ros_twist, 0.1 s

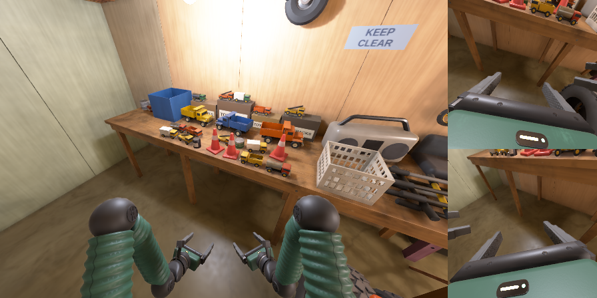R 468 -107 1064, 74 35 -57, 42 -91 0, 105. L 467 111 1064, 74 -34 -58, -41 -91 1, 105. Base. Head 0 35. Camera 128 0 1860, 82 0 -58, 0 -100 0

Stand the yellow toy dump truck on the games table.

right_twist: {linear: {x: 0.000, y: 0.000, z: 0.000}, angular: {x: 0.00, y: 0.00, z: 0.00}}
right_gripper: {position: 0.105}
left_twist: {linear: {x: 0.000, y: 0.000, z: 0.000}, angular: {x: 0.00, y: 0.00, z: 0.00}}
left_gripper: {position: 0.105}
cmd_vel: {linear: {x: 0.024, y: -0.002}, angular: {z: -0.03}}
head: {pan: 0.00, tilt: 0.00}
